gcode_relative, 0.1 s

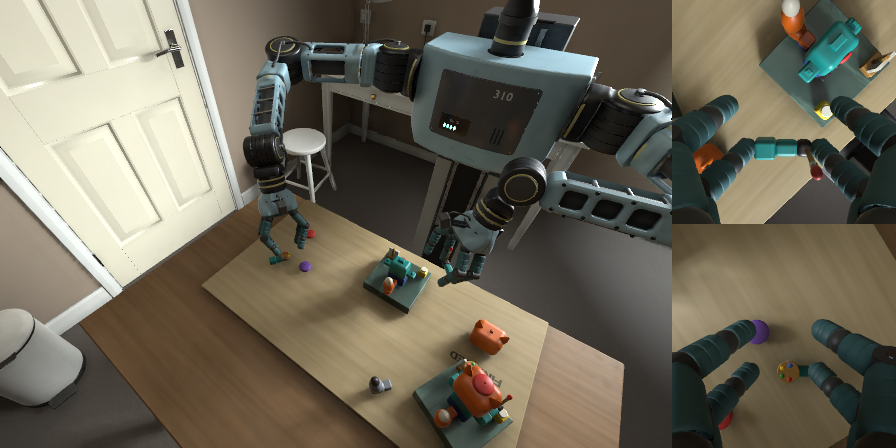R 492 -248 102, 23 38 -90, 85 -53 -1, 38, tips 19 -27 131, 19 27 131, -19 27 131, -19 -28 131. L 370 77 143, 25 -25 -94, -73 -68 -1, 64, tips 19 40 131, 19 -40 131, -19 -29 131, -19 29 131. Base. Camera 814 119 650, -58 -41 -71, -58 81 1

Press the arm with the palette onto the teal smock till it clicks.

T1 G91 G1 X1.6 Y-3.1 Z-5.5 A0.1 B0.4 C-0.4 S38.4
T2 G91 G1 X1.0 Y-13.2 Z-0.9 A0.1 B0.3 C-8.1 S64.5
